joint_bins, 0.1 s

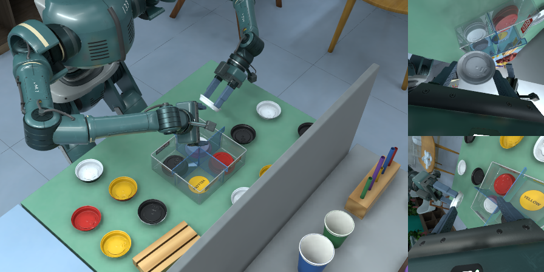R joints 98 35 -102 95 -51 47 7, 477 -1 962, -3 71 -70, 57 -56 -60, 91. L joints 69 63 -77 110 -54 56 -97, 411 125 929, -6 -81 -59, 81 -39 45, 82. Torso joints 343. Base. Camera 1116 -803 2072, -41 52 -75, 76 65 3

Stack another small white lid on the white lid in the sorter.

109 141 143 135 143 121 107 212 119 122 134 127 140 117 122 188 128 128 128 128
